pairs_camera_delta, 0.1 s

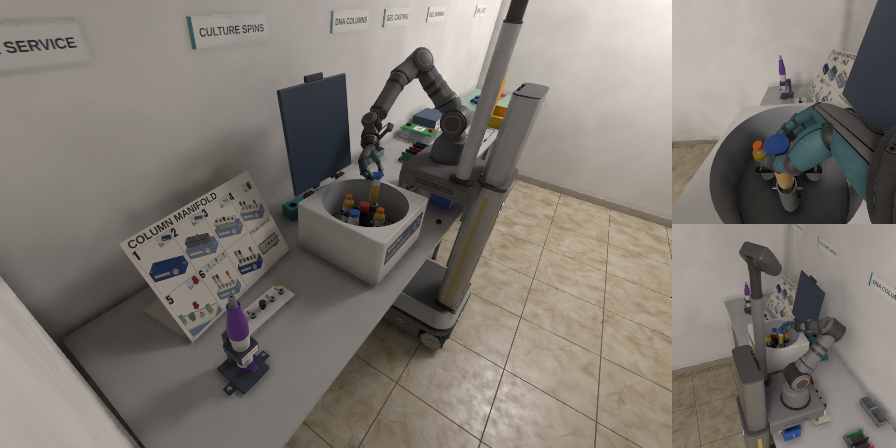R 134 -162 1075, 45 89 -10, -79 34 -50, 27, tips 13 17 104, 17 57 106, 4 56 105. Base. Camera 1517, 5 -80 -60

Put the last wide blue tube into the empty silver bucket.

position x=-1 y=+13 z=+10 rotation rx=-0.9 ry=+0.2 rz=-0.4 grip=-15 thumb thumb_x=+2 thumb_y=+15 thumb_z=-3 index index_x=+0 index_y=-12 index_z=-3 middle middle_x=-1 middle_y=-4 middle_z=-1 | base forward=+0 left=+0 turn_left=+0.0
